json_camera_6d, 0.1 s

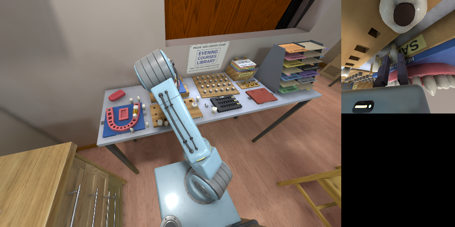R -21 -121 833, 10 34 93, -96 -23 19, 18. Base. Head -14 51. Camera 1534, 0 -63 -78
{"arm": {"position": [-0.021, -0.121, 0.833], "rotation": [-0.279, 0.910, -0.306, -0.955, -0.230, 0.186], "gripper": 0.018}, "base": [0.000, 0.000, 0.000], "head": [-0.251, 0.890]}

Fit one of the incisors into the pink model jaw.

{"arm": {"position": [-0.022, -0.134, 0.817], "rotation": [-0.279, 0.910, -0.306, -0.955, -0.230, 0.186], "gripper": 0.011}, "base": [0.000, 0.000, 0.000], "head": [-0.251, 0.890]}
